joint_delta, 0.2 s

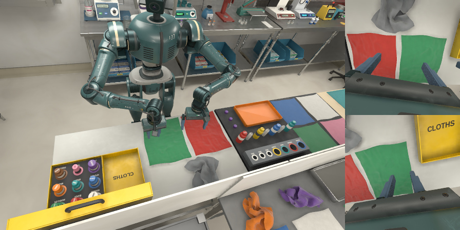R joints 67 29 -71 93 68 -97 59, 489 -115 170, 5 0 -100, 0 -100 0, 40. L joints 74 29 -76 95 69 -92 51, 506 98 200, 17 -3 -99, -20 -98 -1, 110. Torso joints 489. Base. Camera 961 -267 961, -57 28 -77, 30 94 13

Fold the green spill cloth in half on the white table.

L481503500490514482551500 B500500500
